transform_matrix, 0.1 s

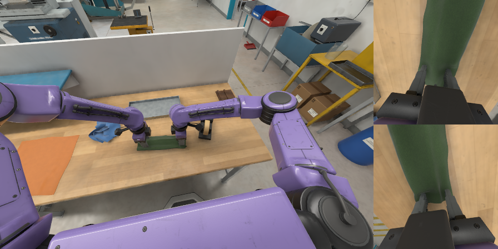R 446 -40 21, 0 0 -100, 99 -10 0, 43. L 465 151 22, 0 0 -100, -99 10 0, 42. Base. Head -10 55. Camera 121 -12 623, 56 -10 -82, -17 -98 0
right matrix: 0.102 0.995 0.003 0.446 0.995 -0.102 -0.002 -0.040 -0.002 0.003 -1.000 0.021; gripper: 0.043
left matrix: -0.103 -0.995 0.003 0.465 -0.995 0.103 0.001 0.151 -0.001 -0.003 -1.000 0.022; gripper: 0.042
base: 0.000 0.000 0.000
head: -0.173 0.960

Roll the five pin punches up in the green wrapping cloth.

right matrix: 0.102 0.995 0.003 0.446 0.995 -0.102 -0.002 -0.040 -0.001 0.003 -1.000 0.017
left matrix: -0.104 -0.995 0.004 0.465 -0.995 0.104 0.002 0.151 -0.003 -0.004 -1.000 0.018
